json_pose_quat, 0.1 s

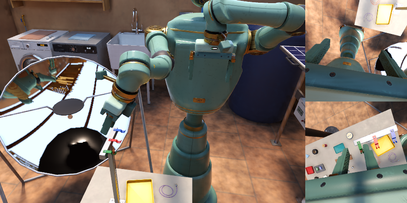R 616 -297 1280, 4 -42 -91, -99 13 -10, 31. L 412 -4 1370, 0 0 -100, 0 -100 0, 110. Camera 1101 -90 1688, -84 -13 -53, -15 99 0
{"right": {"position": [0.616, -0.297, 1.280], "rotation": [0.124, 0.635, -0.742, 0.174], "gripper": 0.031}, "left": {"position": [0.412, -0.004, 1.370], "rotation": [0.000, 1.000, 0.000, 0.000], "gripper": 0.110}}

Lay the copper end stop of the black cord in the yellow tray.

{"right": {"position": [0.618, -0.282, 1.248], "rotation": [0.139, 0.675, -0.707, 0.161]}}
